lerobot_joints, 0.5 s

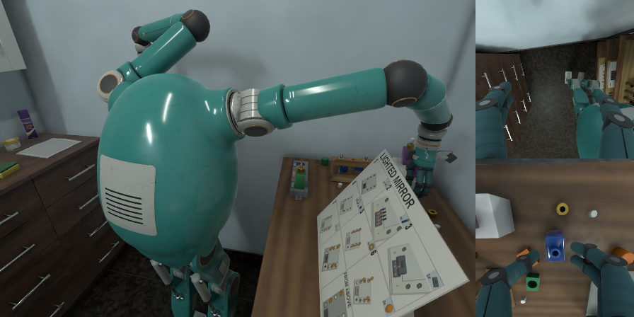R joints 60 109 -84 76 120 -61 142, 305 -688 89, 0 0 -100, -98 -21 0, 47, tips 0 -33 145, 12 32 146, -12 32 147. L joints 154 -9 115 132 -127 -82 7, 283 330 319, 0 0 -100, 0 -100 0, 126, tips 0 75 145, 12 -74 147, -12 -74 147. Torso joints 467. Base. Camera -564 -470 559, 81 38 -45, 42 -91 -3
{"right_j1.pos": 60.0, "right_j2.pos": 109.3, "right_j3.pos": -84.3, "right_j4.pos": 76.5, "right_j5.pos": 119.7, "right_j6.pos": -61.5, "right_j7.pos": 142.5, "right_grip.pos": 38, "right_thumb_x.pos": 0.0, "right_thumb_y.pos": -32.5, "right_thumb_z.pos": 145.3, "right_index_x.pos": 11.5, "right_index_y.pos": 31.9, "right_index_z.pos": 146.4, "right_middle_x.pos": -11.5, "right_middle_y.pos": 32.1, "right_middle_z.pos": 147.0, "left_j1.pos": 154.1, "left_j2.pos": -9.3, "left_j3.pos": 114.7, "left_j4.pos": 131.8, "left_j5.pos": -126.6, "left_j6.pos": -81.8, "left_j7.pos": 7.1, "left_grip.pos": 100, "left_thumb_x.pos": 0.0, "left_thumb_y.pos": 75.1, "left_thumb_z.pos": 145.5, "left_index_x.pos": 11.5, "left_index_y.pos": -74.1, "left_index_z.pos": 146.5, "left_middle_x.pos": -11.5, "left_middle_y.pos": -74.1, "left_middle_z.pos": 146.5, "t1.pos": 466.7, "forward.pos": 0.0, "left.pos": 0.0, "turn_left.pos": 0.0}

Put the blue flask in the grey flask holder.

{"right_j1.pos": 57.5, "right_j2.pos": 106.5, "right_j3.pos": -85.7, "right_j4.pos": 75.2, "right_j5.pos": 120.8, "right_j6.pos": -57.3, "right_j7.pos": 141.8, "right_grip.pos": 38, "right_thumb_x.pos": 0.0, "right_thumb_y.pos": -32.8, "right_thumb_z.pos": 145.4, "right_index_x.pos": 11.5, "right_index_y.pos": 32.2, "right_index_z.pos": 146.4, "right_middle_x.pos": -11.5, "right_middle_y.pos": 32.2, "right_middle_z.pos": 146.9, "left_j1.pos": 154.2, "left_j2.pos": -9.3, "left_j3.pos": 114.7, "left_j4.pos": 131.9, "left_j5.pos": -126.6, "left_j6.pos": -81.8, "left_j7.pos": 7.1, "left_grip.pos": 100, "left_thumb_x.pos": 0.0, "left_thumb_y.pos": 75.1, "left_thumb_z.pos": 145.5, "left_index_x.pos": 11.5, "left_index_y.pos": -74.1, "left_index_z.pos": 146.5, "left_middle_x.pos": -11.5, "left_middle_y.pos": -74.1, "left_middle_z.pos": 146.5, "t1.pos": 466.7, "forward.pos": 0.0, "left.pos": 0.1, "turn_left.pos": 0.0}
